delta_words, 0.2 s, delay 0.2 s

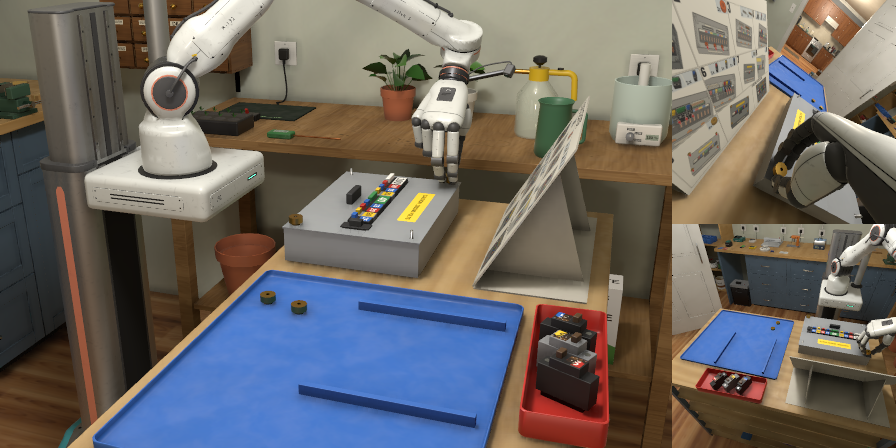R 238 501 1591, 1 100 -1, -40 0 -91, 18, tips 21 48 176, 34 88 177, 9 88 177, -15 61 79, -31 59 72. Base. Camera 599, -1 36 93, 100 2 0

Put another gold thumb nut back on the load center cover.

R right 2 down 1 near 2 cw 47 tipleft 1 close 15t501512497i500499500m499494498r500500500l501500500 B500500500
